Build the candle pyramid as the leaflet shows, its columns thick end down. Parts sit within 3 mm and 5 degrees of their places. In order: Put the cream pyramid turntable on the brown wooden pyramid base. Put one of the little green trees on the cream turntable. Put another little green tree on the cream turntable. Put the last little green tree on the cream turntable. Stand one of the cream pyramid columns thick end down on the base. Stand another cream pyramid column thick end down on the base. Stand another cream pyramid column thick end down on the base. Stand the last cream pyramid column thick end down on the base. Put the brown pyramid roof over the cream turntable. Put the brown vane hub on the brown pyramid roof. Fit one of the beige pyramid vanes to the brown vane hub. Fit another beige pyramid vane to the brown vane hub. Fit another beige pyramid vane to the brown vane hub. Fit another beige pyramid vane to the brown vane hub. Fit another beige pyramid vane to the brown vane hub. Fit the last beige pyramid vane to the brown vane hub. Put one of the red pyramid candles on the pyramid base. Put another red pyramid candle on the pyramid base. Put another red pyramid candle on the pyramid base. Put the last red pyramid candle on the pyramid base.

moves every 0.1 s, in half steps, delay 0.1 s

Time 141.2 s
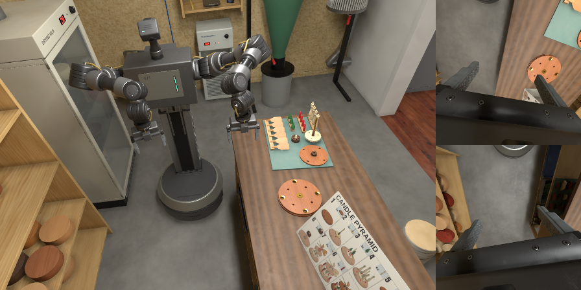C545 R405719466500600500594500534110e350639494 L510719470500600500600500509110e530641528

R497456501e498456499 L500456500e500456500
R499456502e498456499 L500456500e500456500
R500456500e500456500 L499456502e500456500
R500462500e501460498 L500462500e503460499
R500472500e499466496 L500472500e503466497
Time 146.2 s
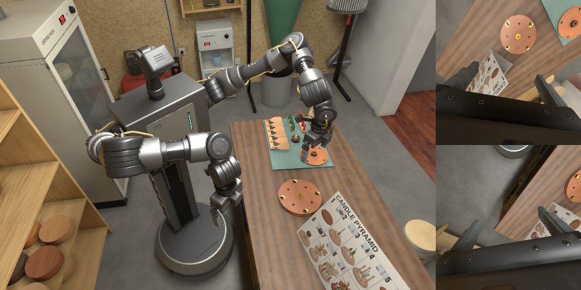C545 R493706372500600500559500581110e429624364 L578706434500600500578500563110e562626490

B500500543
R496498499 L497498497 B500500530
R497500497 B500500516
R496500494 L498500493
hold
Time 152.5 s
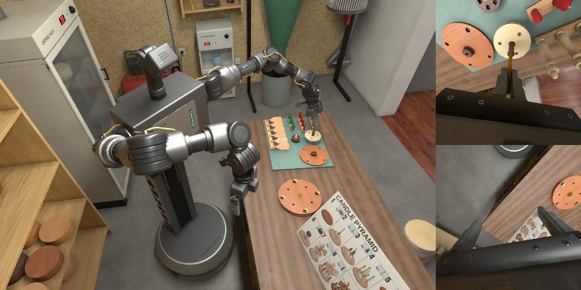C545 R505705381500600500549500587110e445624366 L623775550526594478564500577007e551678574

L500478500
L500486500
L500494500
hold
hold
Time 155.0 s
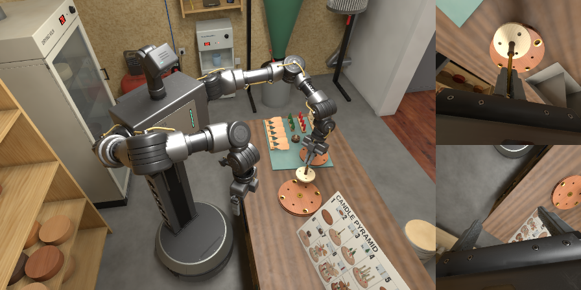C545 R505705381500600500549500587110e445624366 L586762463474594478564500423007e571668528

L462514410500538500500
L469524427498522499500e495510418
L482532457498510499500
L491530482
L499520497
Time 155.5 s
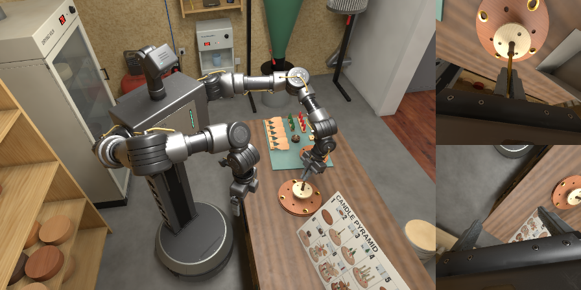C545 R504706381500600500549500587110e445624366 L579767445469594485542500409007e571669504

hold
hold
hold
hold
hold
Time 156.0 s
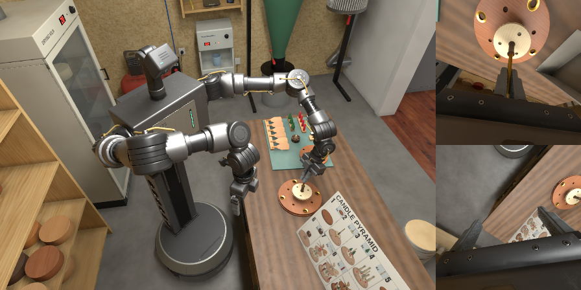C545 R505705381500600500549500587110e445624366 L578769445469594485543500410007e571671503

L497500503
L494502504
L492504506
L495506503
L497510501
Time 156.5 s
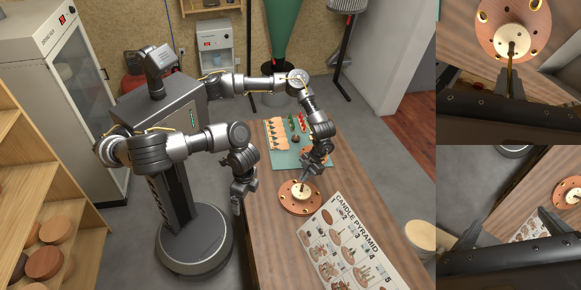C545 R505705381500600500549500587110e445624366 L577769446469594485543499410007e572671504

L500512500
L500512500
L500510500
L498510499
L498512499
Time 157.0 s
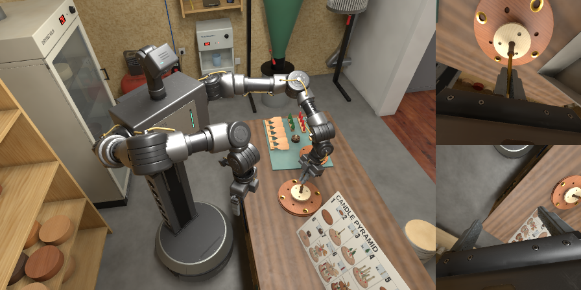C545 R505705381500600500549500587110e445624366 L577772446469594485543500410007e572673504

L500512500
L500512500
L500510500
hold
L500500500500500500515
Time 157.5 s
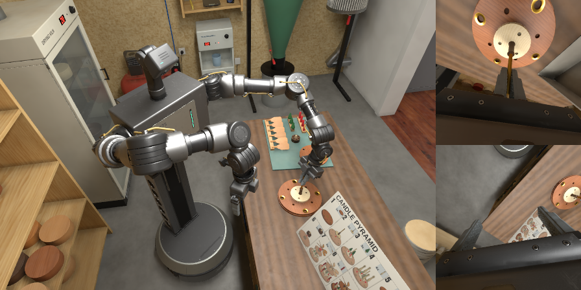C545 R505705381500600500549500587110e445624366 L577775446469594485543500410007e571675503

hold
hold
hold
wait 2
L500484500
L500466500
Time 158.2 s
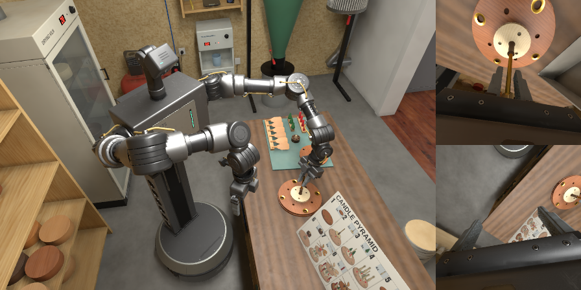C545 R505705381500600500549500587110e445624366 L577775446469594485543500410022e571675503

L500440500
L496422501500500500515
L490402505e496436524
L479398512
L457422524
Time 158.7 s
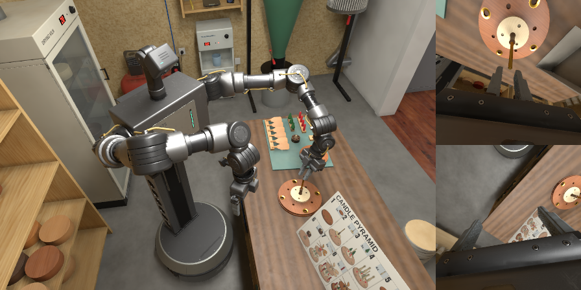C545 R505706381500600500549500587110e445624366 L577760446469594485543499410030e571666507

L435460538
L424504553
L426532567
L443548585501500503500e495526576
L470544600e488528589
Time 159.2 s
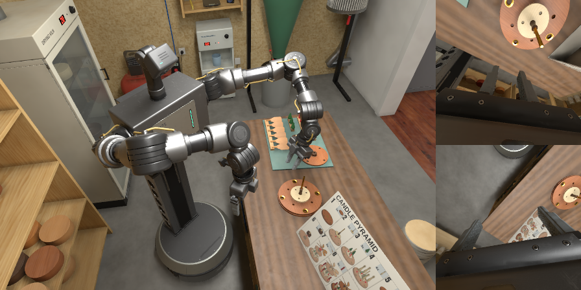C545 R504705381500600500549500587110e445624366 L562752457470594485543499410037e571662523

L494538611e482536601
L510534614
L520528616500506500500
L526528615500514500500
L530524615500536500500e477522558
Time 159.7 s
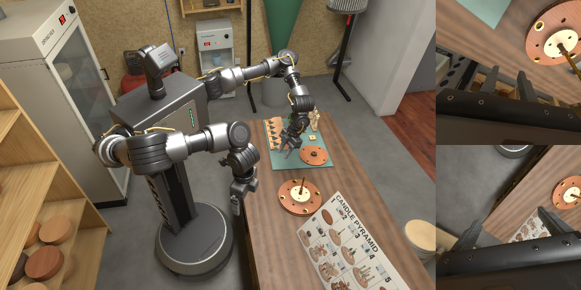C545 R505705381500600500549500587110e445624366 L560762484469594485542500409037e566669547

L534522612502556501500e489514528
L535518608503572499500
L538516605503580499500
L539514601500586500500
L539514601500586500500
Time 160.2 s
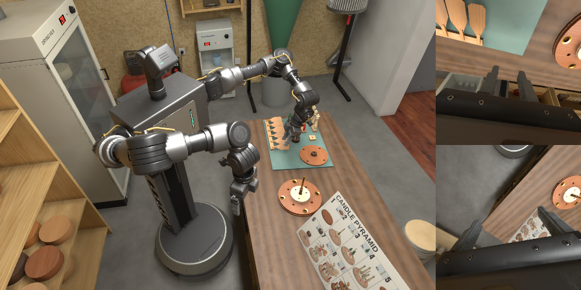C545 R505705381500600500549500587110e445624366 L569767512466594501495500400037e563672555

L543516602501586498500
L544516600503584499500e499496504
L545518603503586499500e494496511
L546518599501586498500e488502525
L547520597501586498500e481516538
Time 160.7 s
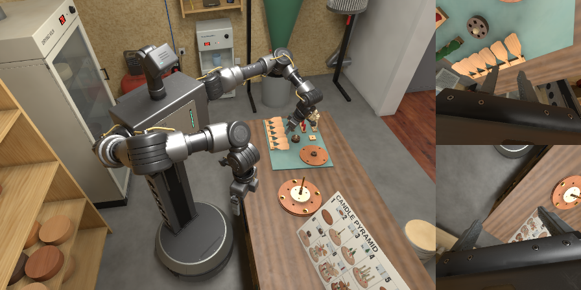C545 R505705381500600500549500587110e445624366 L579771537475594524430499429037e562672556

L547520597501586498500e471524550
L547522597501586498500e465526558
Re500502500 L547526597501582498500e459524562
L545532590501566498500
L541536580501546496500
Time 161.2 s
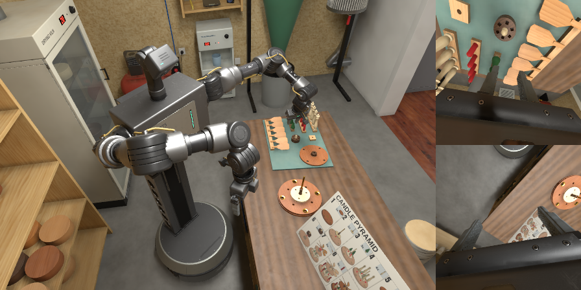C545 R505705381500600500549500587110e445624366 L590777561497594534400499494037e555677569

L529536553501526496500
L515530526
L506520506
hold
hold
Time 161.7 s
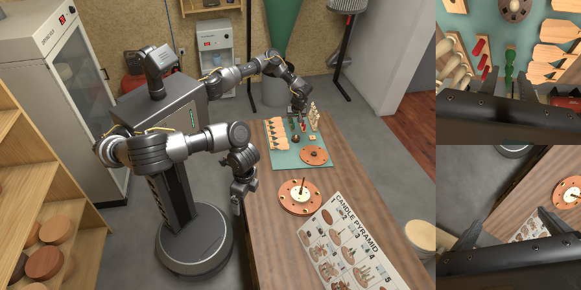C545 R505705381500600500549500587110e445624366 L596785574505594534401500516037e553679572

L501498498500502500500
hold
hold
hold
L498514499
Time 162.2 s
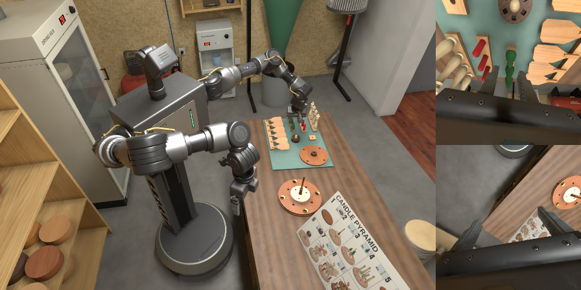C545 R505705381500600500549500587110e445624366 L596785573505594534401500517037e553679572

L498528499
L497542501e511518480
L500544500e510522482
L498544499e510524482
L501538498e510522482
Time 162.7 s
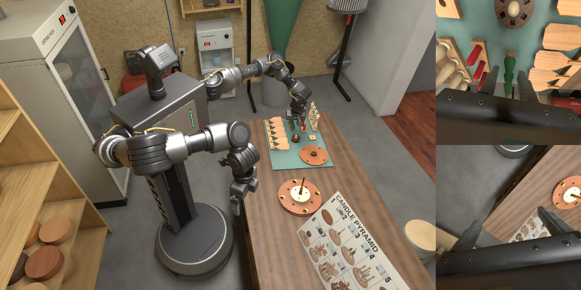C545 R505705381500600500549500587110e445624366 L596793574505594534401500516037e555682568

L498528499
L498518499
L498510499
hold
L500502500
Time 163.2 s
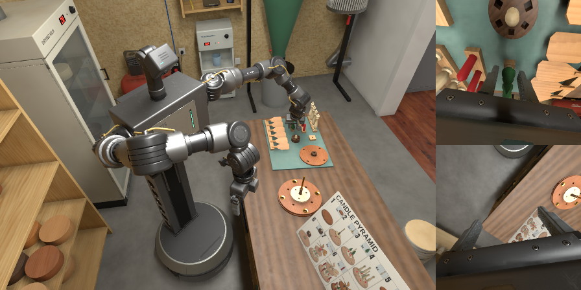C545 R505705381500600500549500587110e445624366 L596799573506594534401500516037e557686565

hold
L500500500500500500463
hold
hold
hold
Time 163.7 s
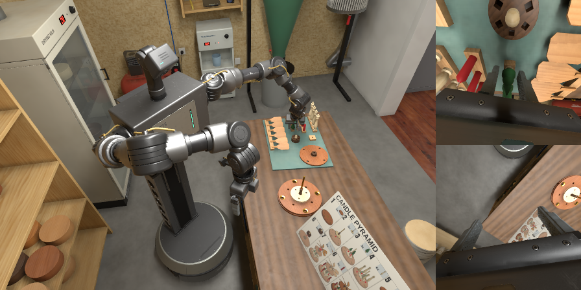C545 R505705381500600500549500587110e445624366 L596800573506594534401500516029e557686565

hold
hold
L498496499
L498490499
L500486500
L500484500
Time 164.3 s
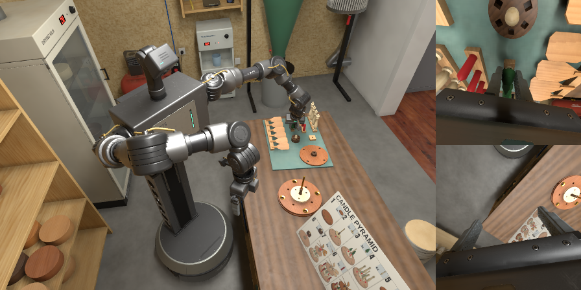C545 R505705381500600500549500587110e445624366 L596799573506594534401500516024e556686565

L500488500
L500492500
hold
hold
hold
L496486486
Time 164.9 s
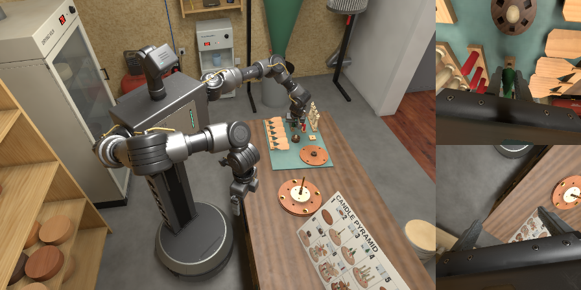C545 R505705381500600500549500587110e445624366 L596796573506594534401500516024e556685567

L490472467500502500500
L481466435498508499500
L472470409500516500500
L468478391500522500500
L468484385500528500500
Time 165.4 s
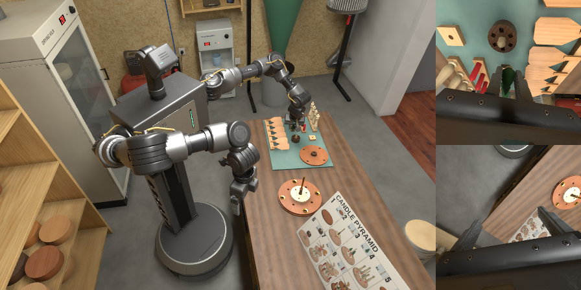C545 R504705381500600500549500587110e445624366 L592790559509594533403501524024e555682568

L466490382500530500500
L468492385501530498500
L467494387498528499500
L468494385498528499500e535502429
L468496385498528499500
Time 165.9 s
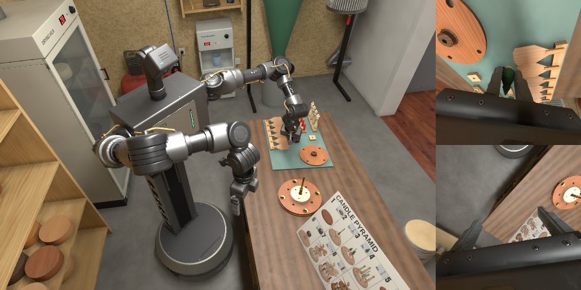C545 R505705381500600500549500587110e445624366 L584788531518594529412502547024e561684557

L467496380499530497500
L466498384500530500500
L466498382500528500500
L468498385500520500500e525500384
L466496382500514500500e519494369
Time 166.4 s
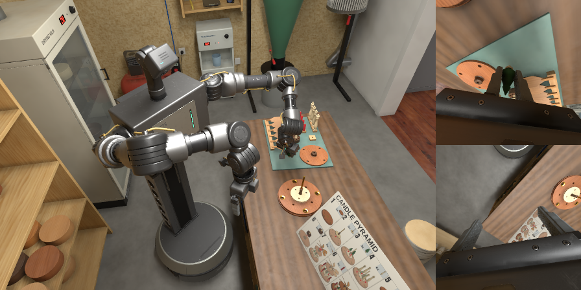C545 R505705381500600500549500587110e445624366 L575787501525594523426503567024e569686535

L470496383e510486363
L471496381500502500500e500486361
L475494381e492488369
L478494384e483488377
L483496381e474488378
